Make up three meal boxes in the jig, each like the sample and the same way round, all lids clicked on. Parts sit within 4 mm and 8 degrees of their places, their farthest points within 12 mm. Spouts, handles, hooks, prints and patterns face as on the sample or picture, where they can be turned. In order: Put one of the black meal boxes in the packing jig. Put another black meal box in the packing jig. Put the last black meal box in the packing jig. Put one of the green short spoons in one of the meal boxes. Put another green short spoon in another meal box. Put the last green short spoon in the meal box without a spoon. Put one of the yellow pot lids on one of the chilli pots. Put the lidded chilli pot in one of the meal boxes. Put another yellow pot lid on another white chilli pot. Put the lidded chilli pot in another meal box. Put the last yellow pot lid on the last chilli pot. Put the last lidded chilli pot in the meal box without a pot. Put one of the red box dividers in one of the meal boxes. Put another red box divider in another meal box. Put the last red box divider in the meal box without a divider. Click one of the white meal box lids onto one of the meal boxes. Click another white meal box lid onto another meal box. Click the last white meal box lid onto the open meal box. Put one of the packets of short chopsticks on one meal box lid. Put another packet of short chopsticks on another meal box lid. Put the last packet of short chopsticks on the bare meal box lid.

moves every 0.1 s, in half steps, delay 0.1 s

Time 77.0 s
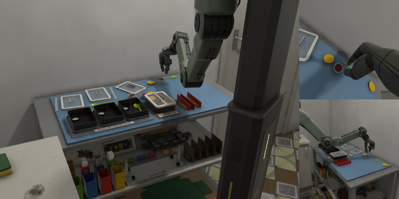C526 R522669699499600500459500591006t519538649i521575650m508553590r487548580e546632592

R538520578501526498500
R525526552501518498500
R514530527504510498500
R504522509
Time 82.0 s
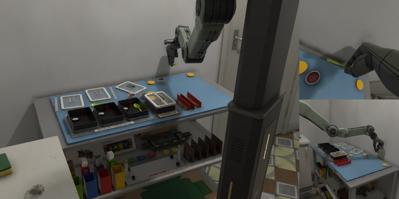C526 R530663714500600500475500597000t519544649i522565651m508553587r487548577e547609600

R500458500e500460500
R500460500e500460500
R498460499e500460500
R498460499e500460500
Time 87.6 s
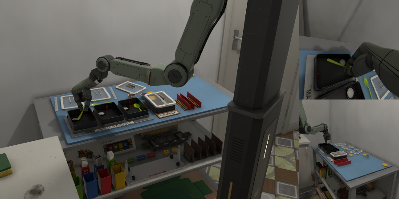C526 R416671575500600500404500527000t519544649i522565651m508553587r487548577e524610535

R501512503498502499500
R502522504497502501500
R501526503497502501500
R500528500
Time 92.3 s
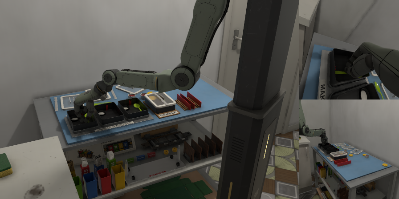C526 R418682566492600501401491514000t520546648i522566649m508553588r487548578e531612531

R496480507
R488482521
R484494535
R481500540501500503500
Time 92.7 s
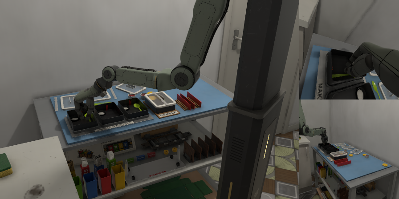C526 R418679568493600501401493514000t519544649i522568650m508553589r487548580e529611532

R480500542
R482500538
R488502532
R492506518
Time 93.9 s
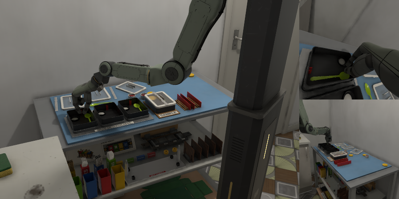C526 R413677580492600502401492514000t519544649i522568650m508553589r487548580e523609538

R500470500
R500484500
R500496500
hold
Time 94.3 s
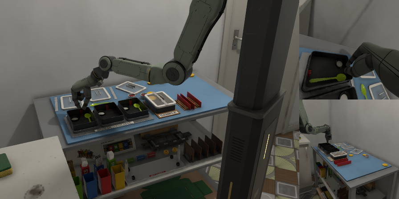C526 R413672580492600501401492514000t519544649i522568650m508553589r487548580e523609538

hold
R500480500
R502460501499502502500
R505450512500510500500
R509452524499520497500i499501500
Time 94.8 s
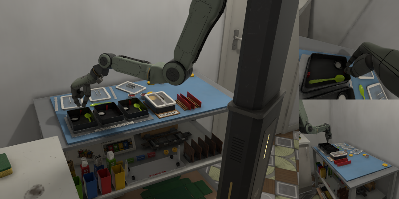C526 R413667580491600501401491515000t519544649i522568650m508553589r487548580e523609538

R512472535499528497500t500496500i499505500
R514498540499532497500t500493500i499507500
R515512541499534497500
R514512543499536497500
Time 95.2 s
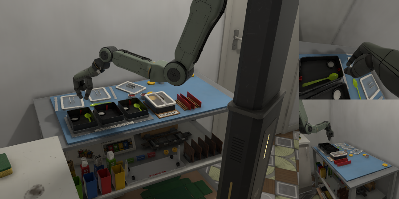C526 R415661587493600502406493534002t519541649i521571650m508553589r487548580e524609538

R516512544499536497500
R516514544499534497500
R515514541499534497500
R514514543499536497500
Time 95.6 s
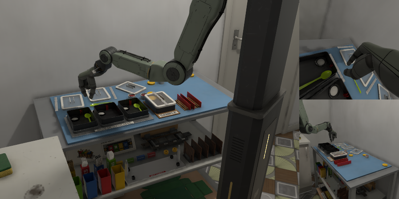C526 R419664596496600502418495558007t519538649i521574650m508553590r487548580e523609539

R514512543499536497500
R516512544499534497500
R516514544499534497500
R516514544499536497500
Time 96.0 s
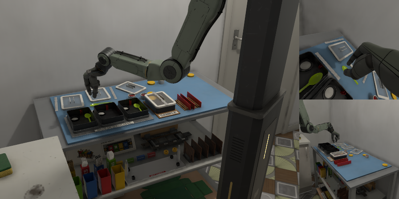C526 R423667606498600501437498578007t519538649i521574650m508553590r487548580e520608541

R517518542499536497500
R515524539499532497500
R509530528500522500500
R506530517500514500500
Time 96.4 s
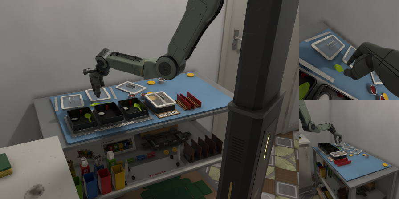C526 R426672616500600500461500592007t519538649i521574650m508553590r487548580e515605545

R503518506
hold
hold
hold
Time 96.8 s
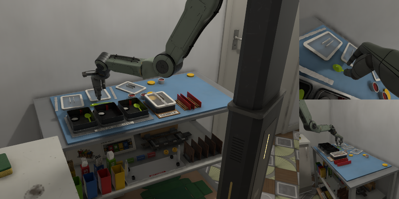C526 R427676618500600500465500594007t519538649i521574650m508553590r487548580e514604546

R500514500
R500528500
R499534502
R499532502
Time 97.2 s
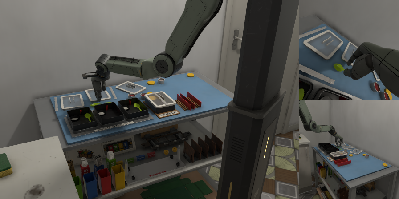C526 R427680618500600500465500594007t519538649i521574650m508553590r487548580e513604546

R500528500
R501524498
R501514498
hold
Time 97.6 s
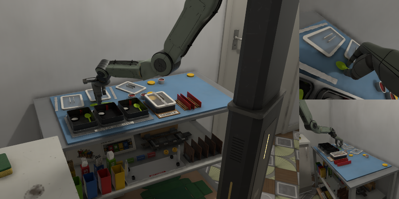C526 R427685618500600500465500594007t519538649i521574650m508553590r487548580e511603547

hold
Rt500504500i500498500
Rt500507500i500495500
Rt500507500i501494500
R500502500t500507499i501494500
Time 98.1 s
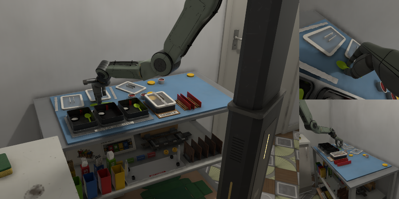C526 R427686618500600500465500594001t519542649i521572651m508553590r487548580e511603547

Rt500506499i501494500
Rt500506499i501494500
Rt500501499i500497499
Rt500502499m500500498r500500499
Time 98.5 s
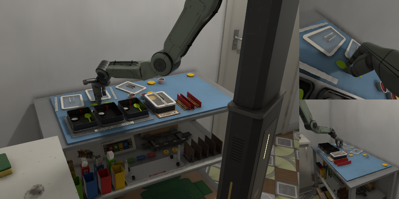C526 R427686618500600500465500594000t519546649i522567651m508553590r487548580e511603547

Rr500500498
Rm500500497
Rr500500498
hold
hold
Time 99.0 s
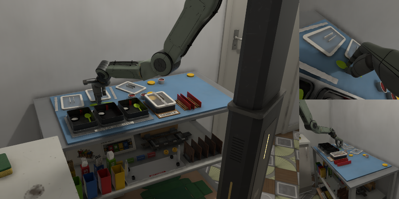C526 R427686618500600500465500594000t519546649i522568651m508553586r487548577e511603547

R500492500
R500482500
R499472502
R500464500
R500444500
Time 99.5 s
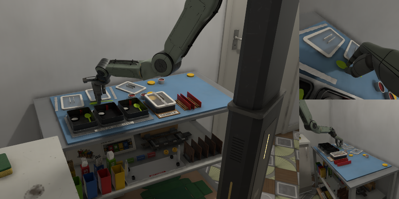C526 R427682618500600500465500594000t519546649i522568651m508553586r487548577e513604546

R500428500500502500500
R503424495498510499500
R508432486498518499500
R510448483497528501500
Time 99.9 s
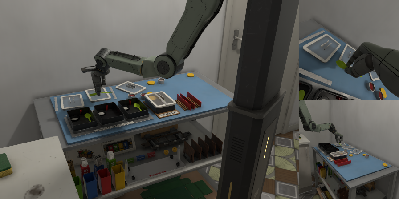C526 R427668617500600500468500595000t519546649i522568651m508553586r487548577e515605545

R514468480497534501500
R514482480497536501500
R515492479497536501500
R515494479497536501500
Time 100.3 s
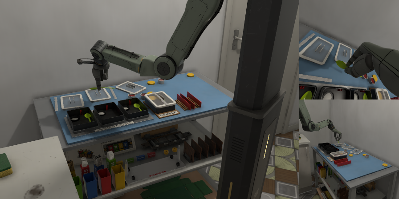C526 R430660613498600498491501600000t519546649i522568651m508553586r487548577e514605543

R513496478497536501500
R515496479497536501500
R515496479497534501500
R515496479499534502500
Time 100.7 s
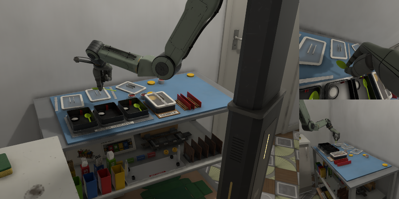C526 R433659608496600497519503598000t519546649i522568651m508553586r487548577e512604541

R515496479499536502500
R513496478499536502500
R513496478499534502500
R515496479497534501500
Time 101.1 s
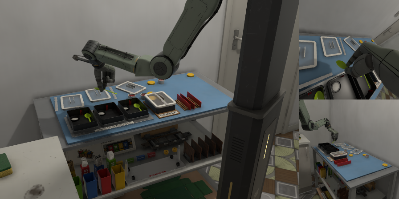C526 R437658603493600499544504590000t519546649i522568651m508553586r487548577e510604540

R516494477497536501500
R516494477498536503500
R515496479500534504500
R515496479502532508500
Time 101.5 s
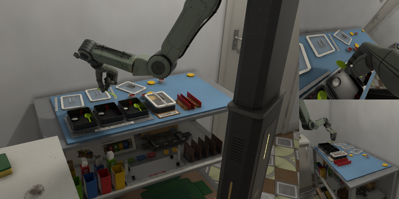C526 R440657598490600500567506574000t519546649i522568651m508553586r487548577e508603540

R515496479506530513500
R517500480505528515500
R514500480504528514500
R514504480502530513500
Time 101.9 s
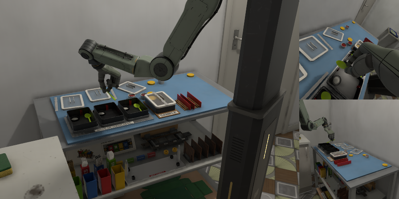C526 R443656594482598507582511557000t519546649i522568651m508553586r487548577e510604538

R515510479502532513500
R513520478501532510500
R513532478499530506500
R511548485492526498500
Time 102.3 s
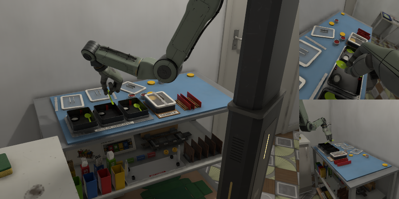C526 R445658589475596514591518536000t519546649i522568651m508553586r487548577e513606536

R505558491488518489500
R499550497488508484500
R497534501488502484500
R497514501493500489500
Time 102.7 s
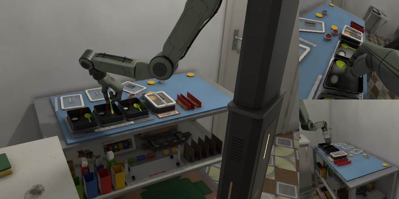C526 R447670587483598511597514522000t519546649i522568651m508553586r487548577e508603539

R500502500498500496500
hold
hold
R496506502493500492500
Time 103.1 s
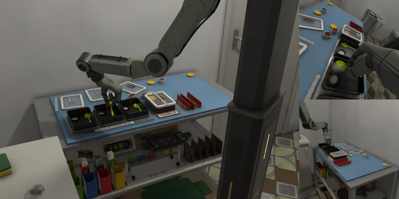C526 R447672587488599508597510521000t519546649i522568651m508553586r487548577e504601541

R495514501489500482500
R495520501491502483500
R497528501493502489500
R500530500
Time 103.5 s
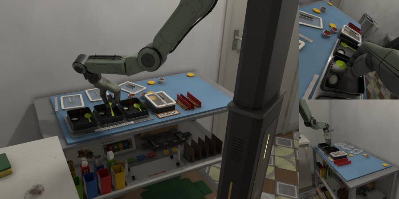C526 R447675587498600502598502520000t519546649i522568651m508553586r487548577e496596544

R502528501498500499500
R500528500
R500524500
R500514500
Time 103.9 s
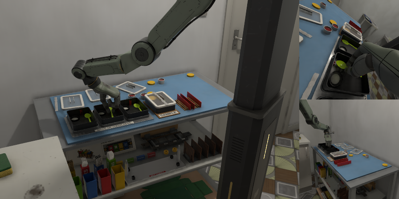C526 R447681587500600500598500520000t519546649i522568651m508553586r487548577e491591546

R500506500
hold
hold
Rt501501500
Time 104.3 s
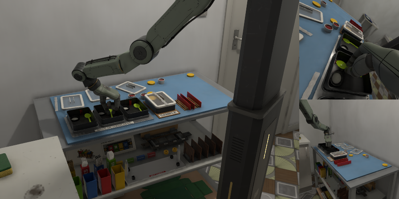C526 R447683587500600500598500520000t519546649i522568651m508553586r487548577e490590547

Ri500499500
Rt500499500i500501500
hold
Rt500499500i500502500
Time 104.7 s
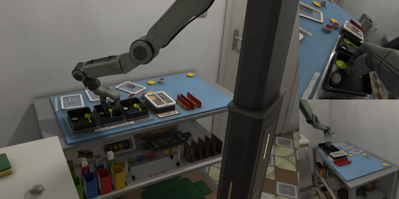C526 R447683587500600500598500520000t520545649i522568651m508553586r487548577e490590547

Rt500499500
Rt500497500i500504500
Rt500496500i499506500m500500501r500500501
Ri499506500m500500502r500500502
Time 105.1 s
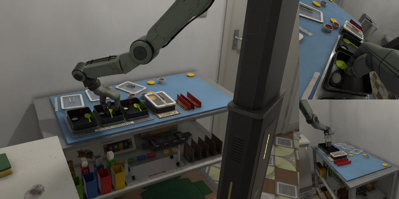C526 R447683587500600500598500520000t519543649i522569650m508553586r487548577e490590547

hold
Rt500498500i499505500m500500502r500500502
Rt500497500
hold
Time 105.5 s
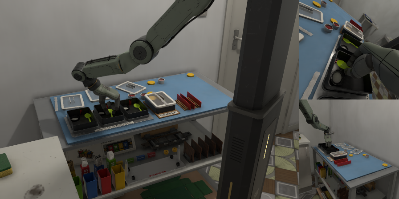C526 R447683587500600500598500520002t519541649i521572650m508553588r487548579e490590547

Ri499505501
Rt500501500i499503501r500500499
R503498499t501503500i500501500m500500498
R504482500500498500500t501507499i501496499m500500496r500500497
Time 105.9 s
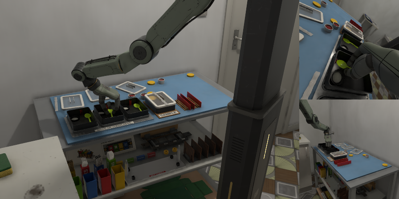C526 R447683586500600500598500520003t519541648i521573650m508553589r487548579e490590547

R503468502499492502500t501508498i501494498m500500497r500500497
R502472501498480503500t500502499i500497499m500499499r500500498
R502484501500470504500t499493501i499505501m500500502r500500501
R502496501500466504500t499488502i498510502m500500503r500500503
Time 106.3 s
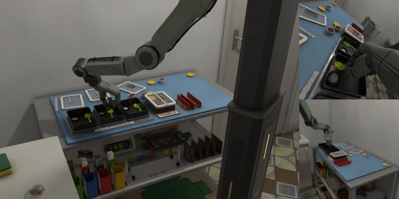C526 R447678587498600499595502530000t520546647i522568648m508552586r487548576e496595544

R499500502498464503500t500489502r500500503
R499500502498464503500m500500502
R501500503499464506500t500497500
R503500502499464506500i500501500
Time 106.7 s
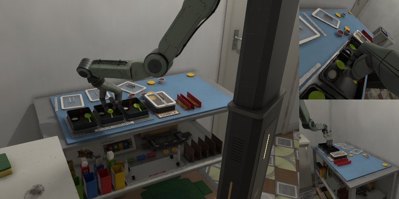C526 R447677587495600496582506558012t520534649i520577650m508553590r487548579e507603539

R503500502498464503500
R501500503496464502500
R501500503495464504500
R501500503497464505500
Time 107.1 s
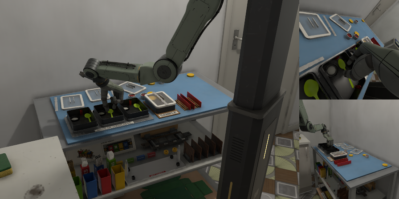C526 R447677587494600492565509575012t520534649i521578650m508553590r487548579e513606536

R501502503498464503500
R501500503496464502500
R501500503496464502500
R499500502496464502500
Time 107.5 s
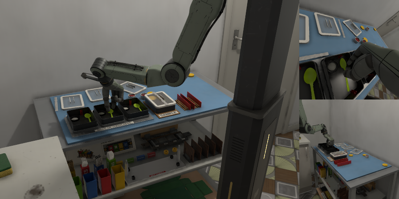C526 R447677588495599488541513590012t519534649i521578650m508553590r487548579e521609534

R499500502495466501500
R501500503495466501500
R501502503496464502500
R499500502496464502500
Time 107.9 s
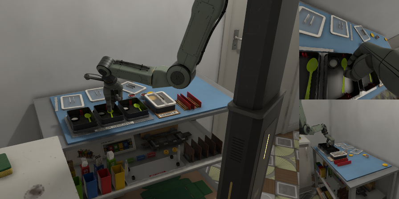C526 R447677588498598483511517598012t519534649i521578650m508553590r487548579e528611533

R501500503495464501500
R499500502495464501500
R498500503496464500500
R499500502496464500500
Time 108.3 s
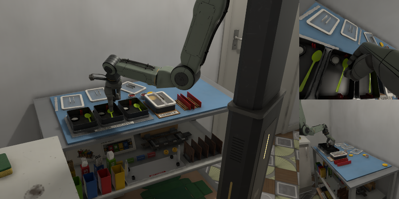C526 R447677588503598479487521597012t519534649i521578650m508553590r487548579e531612533

R499502502496468500500
R500508500497476498500
R500514500498486499500
R500516500
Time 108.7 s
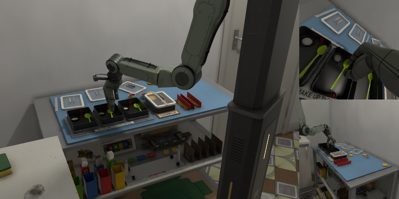C526 R447679589509597478466524591012t519534649i521578650m508553590r487548579e532612533

R501516503
R500510504500500500500
R496502507
R495500509
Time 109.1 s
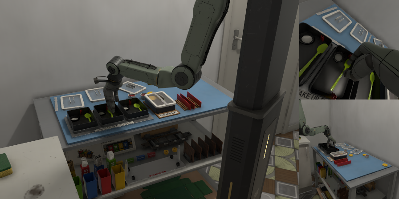C526 R447681589509597478466524591012t519534649i521578650m508553590r487548579e532612534

R495500509
hold
R498498503i499503501
R499492502
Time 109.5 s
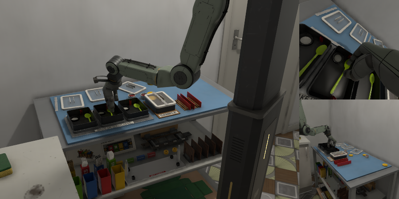C526 R447681591509597478466524591011t519534649i521576650m508553590r487548579e530611534

R500486500i499503501
R501478498i500502500
R500468500i500500499
R493452512
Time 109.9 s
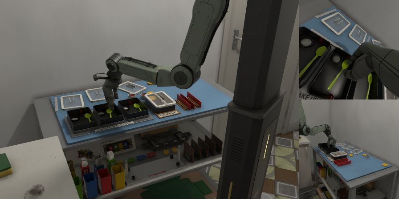C526 R447676591509597478466524591013t520534649i520579650m508553590r487548579e531611534

R488442525
R485448530
R487466527
R493482517
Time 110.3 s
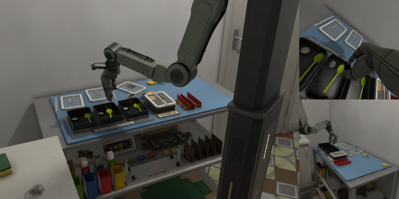C526 R444666596508597478466524591012t519534649i520578650m508553590r487548579e527610537

hold
R500500500
hold
R499502497
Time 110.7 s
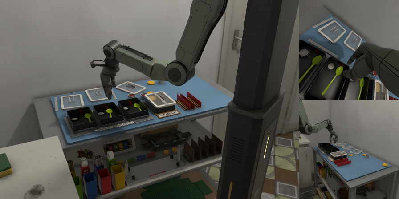C526 R444665597509597478466524591012t520534649i520578650m508553590r487548579e526610538

R499510486505502503500
R501524470511506504500
R501540450518512506500
R500550436521514508500
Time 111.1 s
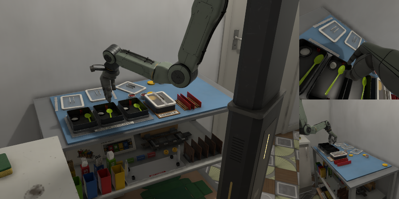C526 R443669593506598483469518593012t519534649i520578650m508553590r487548579e528611535

R501550438521514508500
R500544452518512506500
R500538472511506502500
R502532489504502500500
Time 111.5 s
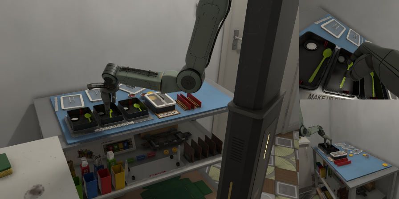C526 R443679581501600497477503597012t519534649i520578650m508553590r487548579e535613528

R508520498502498501500
R512510500499494502500
R516504505500494500500
R518500506500494500500
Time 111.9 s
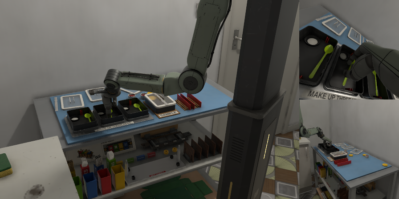C526 R445683581500600498475502597012t519534649i520578650m508553590r487548579e537613527

R516500505500492500500
R516500505500492500500
R515500506500492500500
R513498505500494500500
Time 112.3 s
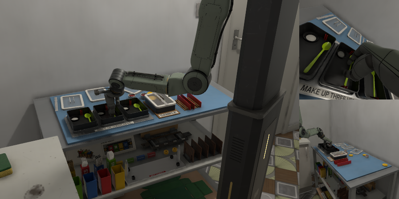C526 R449683582500600499469502595012t519534649i520578650m508553590r487548579e542614526

R508490502500496500500
R500480504
R491482516498494499500
R487492527495490497500
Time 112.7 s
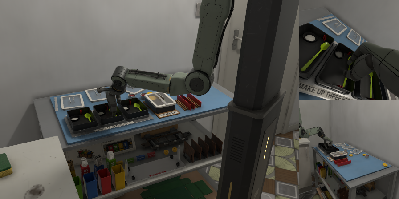C526 R449680584501600498465502594012t519534649i520578650m508553590r487548579e543614526

R487498530494490499500
R490502522496492500500
R493506512498496499500
R498508503
